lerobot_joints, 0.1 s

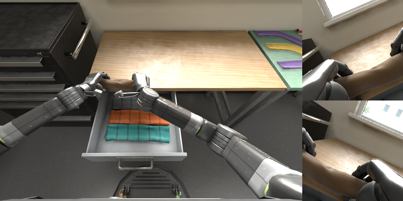R joints 42 8 -63 92 -14 -61 76, 548 87 791, 40 30 -87, 91 0 42, 33, tips 15 25 124, 21 72 125, 4 74 125, -13 71 122, -28 72 109. L joints 35 55 -52 106 11 -33 72, 548 225 791, 38 -30 -87, -92 0 -40, 42, tips 15 -20 124, 21 -76 125, 4 -77 125, -12 -74 122, -28 -76 109. Torso joints 246. Base. Head 0 52. Camera 107 2 1322, 55 0 -84, 0 -100 0
{"right_j1.pos": 41.8, "right_j2.pos": 8.2, "right_j3.pos": -62.9, "right_j4.pos": 92.1, "right_j5.pos": -14.2, "right_j6.pos": -61.0, "right_j7.pos": 75.7, "right_grip.pos": 34, "right_thumb_x.pos": 15.3, "right_thumb_y.pos": 25.0, "right_thumb_z.pos": 123.7, "right_index_x.pos": 20.7, "right_index_y.pos": 72.1, "right_index_z.pos": 125.3, "right_middle_x.pos": 3.8, "right_middle_y.pos": 73.7, "right_middle_z.pos": 125.2, "right_ring_x.pos": -12.6, "right_ring_y.pos": 70.6, "right_ring_z.pos": 121.9, "right_little_x.pos": -28.0, "right_little_y.pos": 71.8, "right_little_z.pos": 109.4, "left_j1.pos": 34.8, "left_j2.pos": 55.3, "left_j3.pos": -51.7, "left_j4.pos": 106.5, "left_j5.pos": 11.4, "left_j6.pos": -32.9, "left_j7.pos": 71.5, "left_grip.pos": 43, "left_thumb_x.pos": 15.5, "left_thumb_y.pos": -19.9, "left_thumb_z.pos": 124.2, "left_index_x.pos": 20.7, "left_index_y.pos": -76.0, "left_index_z.pos": 124.8, "left_middle_x.pos": 4.2, "left_middle_y.pos": -77.2, "left_middle_z.pos": 125.2, "left_ring_x.pos": -12.3, "left_ring_y.pos": -74.3, "left_ring_z.pos": 121.9, "left_little_x.pos": -27.5, "left_little_y.pos": -76.2, "left_little_z.pos": 109.5, "t1.pos": 246.3, "forward.pos": 0.0, "left.pos": 0.0, "turn_left.pos": 0.0, "pan.pos": 0.0, "tilt.pos": 51.9}

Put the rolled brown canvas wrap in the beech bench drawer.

{"right_j1.pos": 39.5, "right_j2.pos": 8.6, "right_j3.pos": -63.9, "right_j4.pos": 92.1, "right_j5.pos": -22.1, "right_j6.pos": -58.3, "right_j7.pos": 78.9, "right_grip.pos": 16, "right_thumb_x.pos": 15.3, "right_thumb_y.pos": 31.2, "right_thumb_z.pos": 122.2, "right_index_x.pos": 21.1, "right_index_y.pos": 67.7, "right_index_z.pos": 124.4, "right_middle_x.pos": 3.8, "right_middle_y.pos": 71.2, "right_middle_z.pos": 124.4, "right_ring_x.pos": -12.6, "right_ring_y.pos": 67.4, "right_ring_z.pos": 121.8, "right_little_x.pos": -28.0, "right_little_y.pos": 69.6, "right_little_z.pos": 109.4, "left_j1.pos": 28.9, "left_j2.pos": 53.9, "left_j3.pos": -47.1, "left_j4.pos": 106.7, "left_j5.pos": 2.1, "left_j6.pos": -30.0, "left_j7.pos": 75.1, "left_grip.pos": 38, "left_thumb_x.pos": 15.5, "left_thumb_y.pos": -24.9, "left_thumb_z.pos": 123.2, "left_index_x.pos": 20.7, "left_index_y.pos": -73.0, "left_index_z.pos": 124.8, "left_middle_x.pos": 4.2, "left_middle_y.pos": -75.2, "left_middle_z.pos": 124.2, "left_ring_x.pos": -12.0, "left_ring_y.pos": -71.9, "left_ring_z.pos": 121.8, "left_little_x.pos": -27.5, "left_little_y.pos": -73.2, "left_little_z.pos": 109.5, "t1.pos": 246.3, "forward.pos": -0.1, "left.pos": 0.1, "turn_left.pos": 0.0, "pan.pos": -0.1, "tilt.pos": 51.9}
